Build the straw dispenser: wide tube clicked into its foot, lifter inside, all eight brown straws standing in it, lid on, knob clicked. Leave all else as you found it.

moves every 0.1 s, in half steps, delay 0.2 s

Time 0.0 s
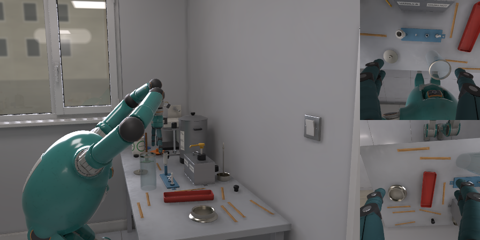C508 R476583599500600499478501597126t500425646i512574647m488574647e457550532 L468573683501600500524500403126t500575645i512426647m488426647e425541739

hold
R500496500 L500496500
R498486500e514504502 L498484500e514504502
R498472500e520498505 L498470498e522502503
R500460500500500498500e518486507 L500460500500500498500e520490499
R498450500e516480508 L498450500e516482494
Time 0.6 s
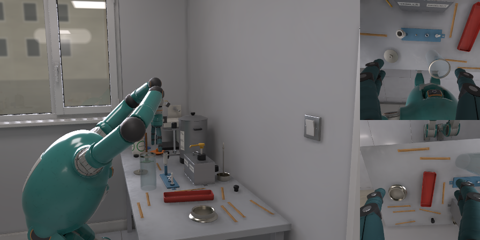C508 R475580599500600499478501597126t500425646i512574647m488574647e459550533 L467569683501600499524499403126t500575645i512426647m488426647e428541739

R498446500e514474510 L498446500e512474492
R500452500e506470506 L498452500e506468494
R500458500e502468502 L498458500e502466494
R498458498500500500500e500468502 L498458500e500466494
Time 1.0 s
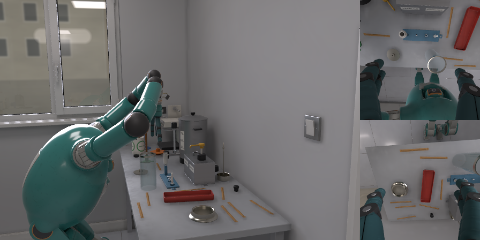C508 R475568599501600499478501597126t500425646i512574647m488574647e462544535 L467558683502600500523499403126t500575645i512426647m488426647e430536738

R498458500e498466502 L498458498500500498500e498466494
R498462500500500498500e498466502 L500462498e496466496
R498462500e496466502 L500462500e494462496
R500458500e494462502 L498458500e490458494
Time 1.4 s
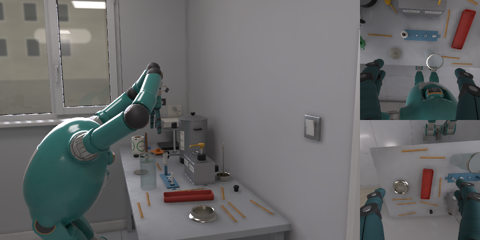C508 R475559599501600500478501597126t500425646i512574647m488574647e462537536 L467549683502600500524499403126t500575645i512426647m488426647e430528737

R500460500e492462502 L498460500e490458494
R498458500e488458502 L498458500e488456492
R500460500e486458502 L500460500e486458492
R500464500e486462502 L502466500e486462490
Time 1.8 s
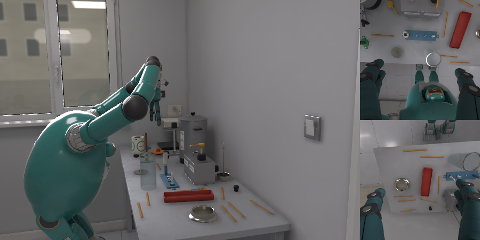C508 R475550599502600500478501597126t500425646i512574647m488574647e460528536 L466540683502600500523499403126t500575645i512426647m488426647e427519735

R502472500e488468502 L504474500e488468490
R506484502500500502500e490478504 L506484502500500502500e490478490
R508496502500500504500e488480502 L508496502e488482492
R506502502 L508504500500500502500
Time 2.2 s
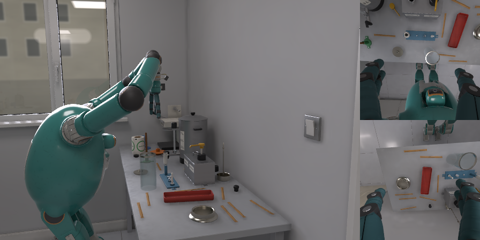C508 R475544599501600499478501597126t500425646i512574647m488574647e457522537 L467534683501600500524499403126t500575645i512426647m488426647e425513733

R502508500
hold
L498492500
R498494500
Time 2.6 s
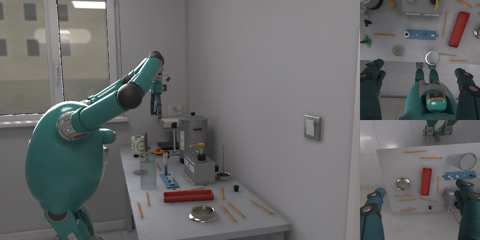C508 R476545600499600499478501597126t500425646i512574647m488574647e456520537 L468536683500600500524500403126t500575645i512426647m488426647e424512732

L494502498500498500500t500492500i500509500m500509500
L494512494500494500500t500488500i500512500m500512500e494496504
L494532486500488500500t500488500i500511500m500511500e488492508
L489550476500482498500t500496501i500502501m500502501e484490512
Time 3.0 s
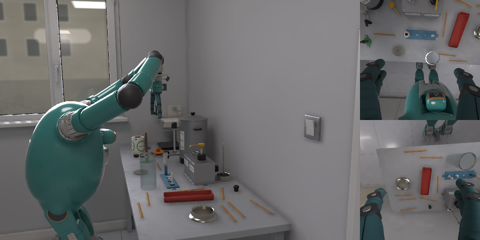C508 R476545600500600499478501597126t500425646i512574647m488574647e456520537 L468536683500600500525500403123t500571646i512431647m488431647e424512732

L485570470500476500500t500482503i500513503m500513503e490496510
L481582463500470500500t500501500i500502500m500502500e500508508
L481588461500466500500t500501499i500501499m500501499e508516504
L481594459500466500500t500499499i500501499m500501499e516524500
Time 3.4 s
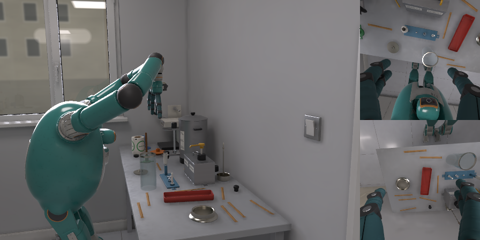C508 R476545600500600499478501597126t500425646i512574647m488574647e456520537 L465551676500600500542500409095t500555648i512443649m488443649e422511734

L479592459500466500500t500477500i500516501m500516501e518522495
L479592459500466500500t500496500i500503500m500503500e524530493
L481590459498468498500t500507499i500495499m500495499e526534489
L483592461498468498500t500515498i500489498m500489498
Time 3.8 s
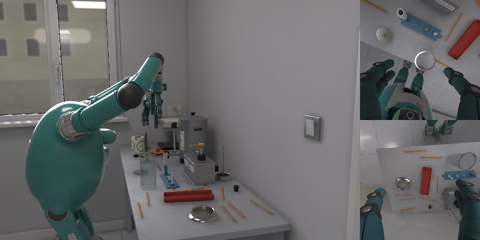C508 R476545600500600499478501597126t500425646i512574647m488574647e456520537 L461569669500600501561500421083t500549648i512448648m488448648e425515734

L483582465500470500500
L485574474500476502500
L491554482500486500500
L496534490500492498500t500501500
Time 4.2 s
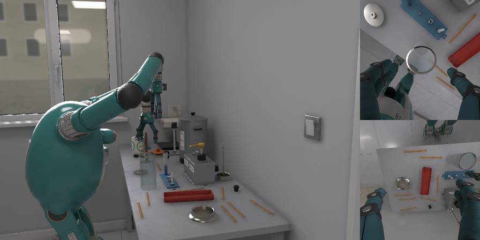C508 R476545600500600499478501597126t500425646i512574647m488574647e456520537 L457590660500600500579500438104t500561646i512440647m488440647e432523730

L498516496
hold
L500500500
hold
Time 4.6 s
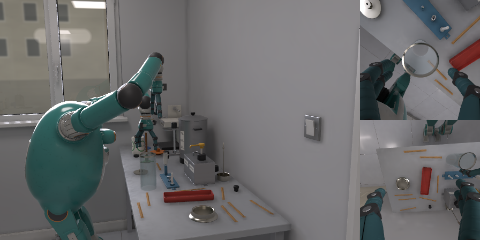C508 R476545600500600499478501597126t500425646i512574647m488574647e456520537 L456595659501600500581499441105t500562646i512440647m488440647e433525728

hold
L502506500
L502516502
L504530502
L504542502t500495500i500504500m500504500
L502554502t500494500i500505500m500505500
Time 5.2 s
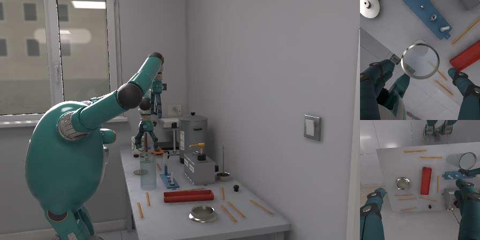C508 R476545600500600499478501597126t500425646i512574647m488574647e456520537 L457597659501600500581499441105t500562646i512440647m488440647e434526729

L500558500t500495500i500505500m500505500
L500548500i500505500m500505500
L500534500t500499500i500505500m500505500
L500518500t500498500i500505500m500505500
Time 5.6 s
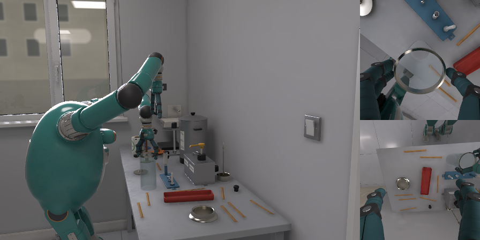C508 R476545600500600499478501597126t500425646i512574647m488574647e456520537 L457609659501600501581500441096t500557646i512444647m488444647e436532728

Lt500497500i500505500m500505500
Lt500497500i500505500m500505500
Lt500496500i500505500m500505500
Lt500496500i500505500m500505500
Lt500496500i500505500m500505500
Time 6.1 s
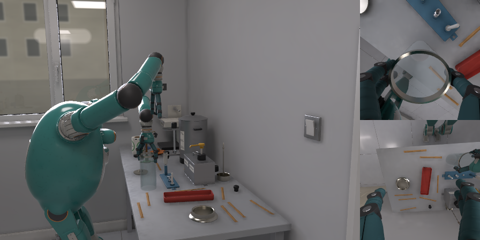C508 R476545600500600499478501597126t500425646i512574647m488574647e456520537 L457612659501600500581500441086t500554646i512451646m488451646e437535728

Lt500498500i500503500m500503500
L500498500t500491500i500507500m500507500
L500488500t500485500i500511500m500511500
L500476500t500483500i500513500m500513500e496480502
L500470500t500482499i500515499m500515499e494478502
L500474500e494484502
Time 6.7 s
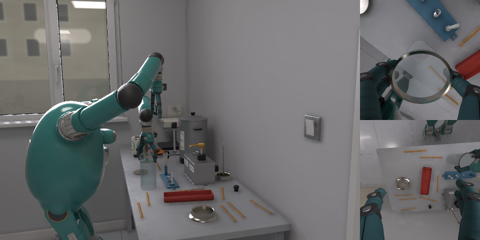C508 R476545600500600499478501597126t500425646i512574647m488574647e456520537 L457610659501600500581499441081t500551646i512453646m488453646e436533728

L500482500e496488500
L500494500
hold
hold
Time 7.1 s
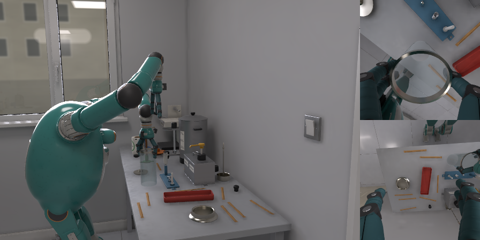C508 R476545600500600499478501597126t500425646i512574647m488574647e456520537 L457606659501600500581499441080t500551645i512453647m488453647e435531728

L504488498500498500500
L512474498
L524454499498496500500
L534438501500492500500
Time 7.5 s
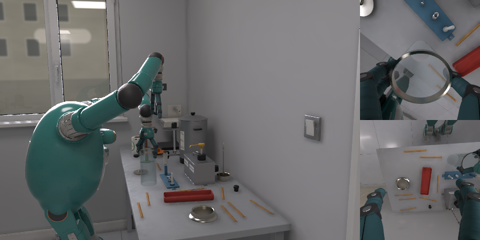C508 R476545600500600499478501597126t500425646i512574647m488574647e456520537 L458604659501600500581499442080t500551645i512453647m488453647e435530728

L544424499500490500500
L554420498500490500500
L568430498500490500500
L580446498500490500500
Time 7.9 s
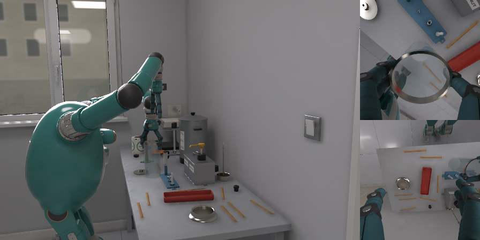C508 R476544600500600499478501597126t500425646i512574647m488574647e456520537 L466590659501600500584499446080t500551645i512453647m488453647e434524726

L582462499500490500500
L574474498500492500500
L556484500500494498500
L536490499
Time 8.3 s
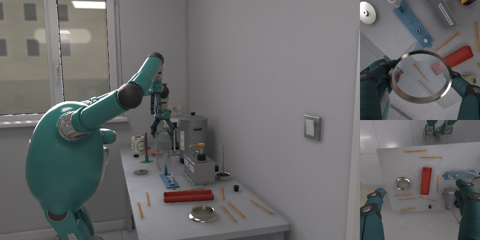C508 R476545600500600499478501597126t500425646i512574647m488574647e456520537 L481580659500600500588500452080t500551645i512453647m488453647e437523719

L516494500
L504498500
hold
hold
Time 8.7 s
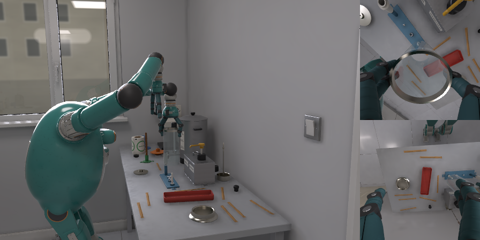C508 R476545600500600499478501597126t500425646i512574647m488574647e456520537 L489578659501600500589499454080t500551645i512453647m488453647e439524714

B500500499
B502498492
B506494480
B510490465
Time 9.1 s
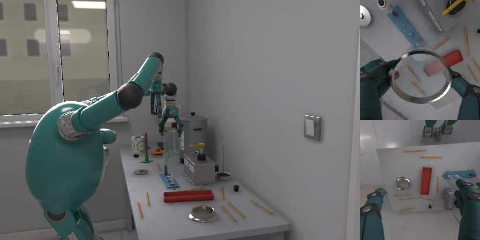C508 R476544599500600499478501598126t500425646i512574647m488574647e456520536 L490578658501600500589499454080t500551645i512453647m488453647e440524713

B514486451
B517483440
B518481434
B519479429
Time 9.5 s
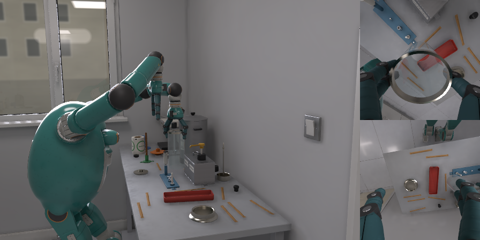C508 R477545580500600499492501600126t500425646i512574647m488574647e448520521 L499578636501600500581499442080t500551645i512453647m488453647e457524699

B520478427
B519479429
B518481435
B516484443
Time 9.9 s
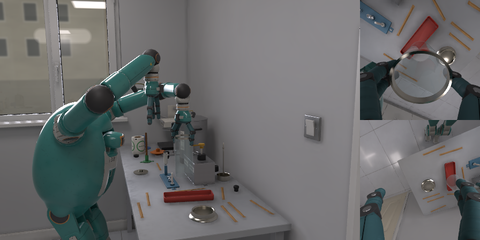C508 R473545551500600500514500599126t500425646i512574647m488574647e432520499 L507578601501600500567499426080t500551645i512453647m488453647e479524671

B512487454
B508491467
B505495482
hold
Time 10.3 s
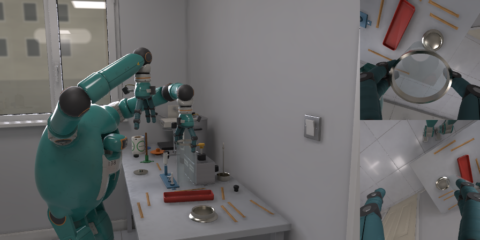C508 R467545532500600500528500596126t500425646i512574647m488574647e419520487 L508578577501600500556499417080t500551645i512453647m488453647e491524650

hold
hold
hold
hold
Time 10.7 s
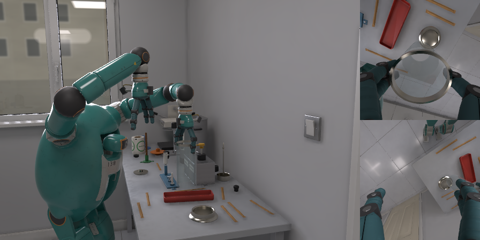C508 R467544531500600499529501596126t500425646i512574647m488574647e419520486 L508578576501600499555499416080t500551645i512453647m488453647e491524649

hold
hold
hold
L506506498
L514516496
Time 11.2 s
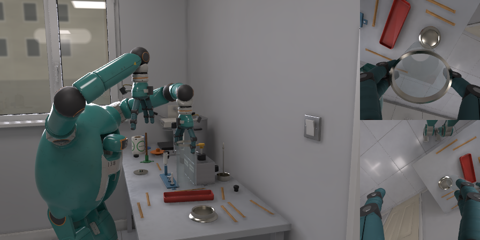C508 R467545531500600500529501596126t500425646i512574647m488574647e419520486 L508578576501600499555499416080t500551645i512453647m488453647e491524649

L524534493
L534546491
L546560487
L552566486500500500500
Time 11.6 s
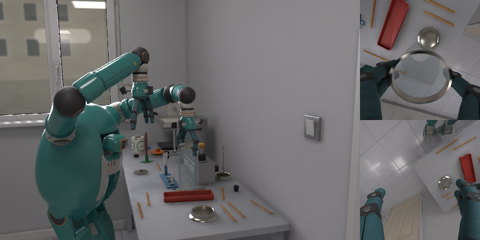C508 R467545531500600499529501596126t500425646i512574647m488574647e419520486 L511582575501600499555499416080t500551645i512453647m488453647e492526647

L548564485
L540552489
L528538493
L518522497
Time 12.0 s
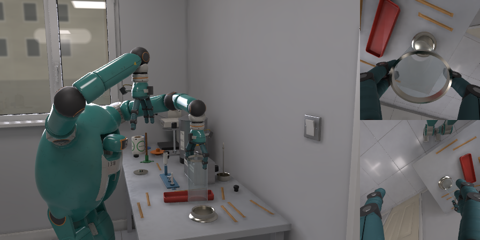C508 R467545531500600499529501596126t500425646i512574647m488574647e419520486 L521595572500600500555500416080t500551645i512453647m488453647e493535641

L508510498500500500500
hold
hold
hold
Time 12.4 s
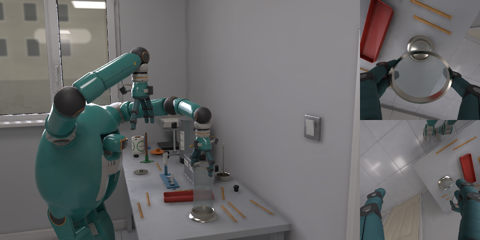C508 R467544531500600499529501596126t500425646i512574647m488574647e419520486 L525601571500600500555500416080t500551645i512453647m488453647e492540638

L502500500t500472497i500523497m500523497
L504502500t500459492i500532494m500532494
L502506500t500458491i500533494m500533494
L500508500t500457491i500534494m500534494
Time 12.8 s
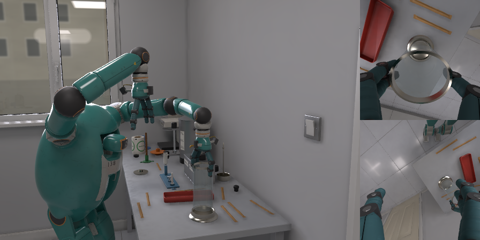C508 R467545531500600500529501596126t500425646i512574647m488574647e419520486 L526602571500600500555500416080t500551645i512453647m488454647e492540638

L500510500t500458491
L500510500
L500510500
L500510500
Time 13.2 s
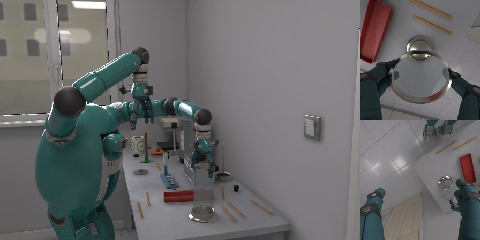C508 R467545531500600500529501596126t500425646i512574647m488574647e419520486 L526604571500600500555500416079t500550645i512454646m488454646e493541638

L500512500
L500510502
L500512500
L500514500
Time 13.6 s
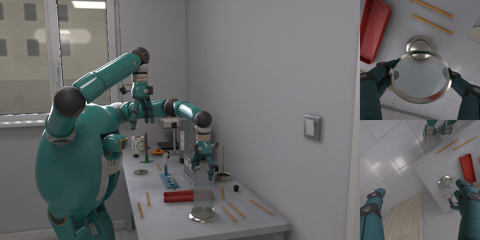C508 R467544531500600499529501596126t500425646i512574647m488574647e418520486 L526606571500600500555500416079t500550645i512454646m488454646e493542638

L500510500
L500508500
L500508500
L500512500
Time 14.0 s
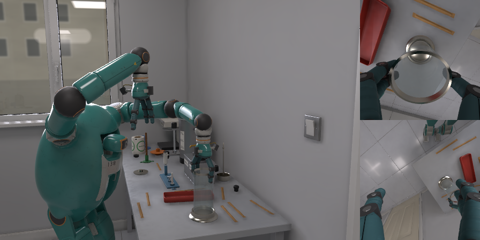C508 R467545531500600500529501596126t500425646i512574647m488574647e419520486 L526609571500600500555500416079t500550645i512454646m488454646e493544638

L500514500
L500498500
hold
L502500500
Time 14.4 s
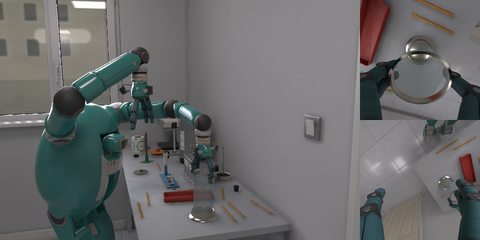C508 R467545531500600500529501596126t500425646i512574647m488574647e419520486 L526609571500600500555500416079t500550645i512454646m488454646e493544637

hold
hold
hold
L500504500
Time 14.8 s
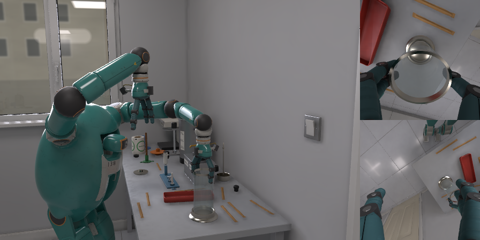C508 R467545531500600500529501596126t500425646i512574647m488574647e419520486 L526609571500600500555500416079t500550645i512454646m488454646e493544638

L500508500
R500500500 L500514500
L500520500
L500526502
L502530502502500500500
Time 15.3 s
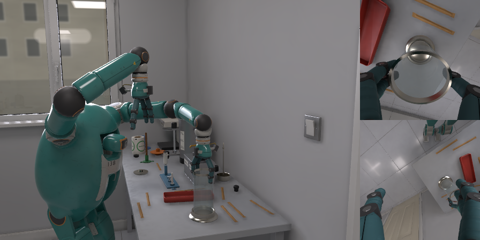C508 R466544531500600499529501596126t500425646i512574647m488574647e418520486 L526609571500600500555500416079t500550645i512454646m488454646e493544638

L502532502
L500534500
L502534502
hold
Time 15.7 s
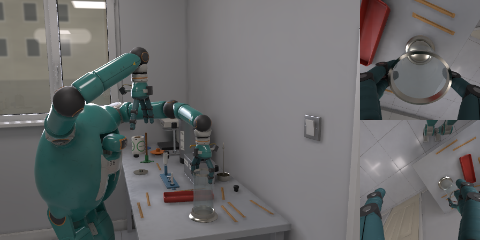C508 R466545531500600500529501596126t500425646i512574647m488574647e418520486 L526609571501600500555500416079t500549645i512453646m488453646e493544637

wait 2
L502524502t500463493i500532495m500532495
L502512502t500465494i500530496m500530496
L502502502t500467495i500529497m500529497
L502494502t500468496i500528497m500528497
L502490502t500469496i500527497m500527497
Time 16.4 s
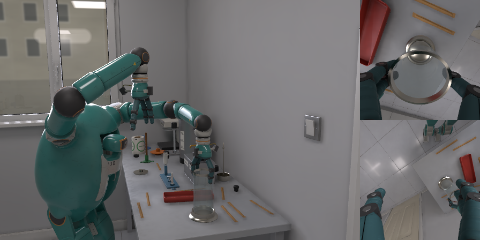C508 R467545531499600500529501596126t500425646i512574647m488574647e419520486 L526609571500600500555500416079t500549645i512453646m488453646e493544637

L502488502
Lt500470496i500526497m500526497
Lm500525497
hold
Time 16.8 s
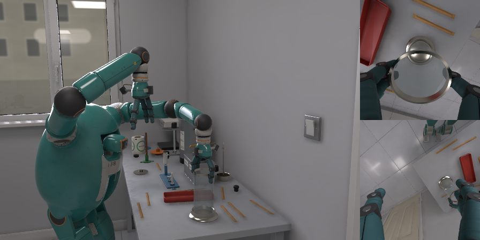C508 R467544531500600499529501596126t500425646i512574647m488574647e419520486 L526608571500600501555500416079t500550645i512453646m488453647e493543638

hold
hold
L498490500
L498482500
